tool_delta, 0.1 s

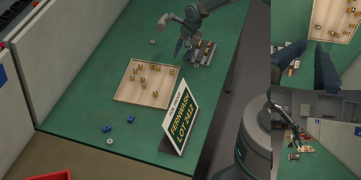R 157 1145 1379, -26 96 9, -90 -28 33, 26. Base. Camera 1225, -2 70 71, 100 3 0

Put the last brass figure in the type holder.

R536508517500501499496 B500500500
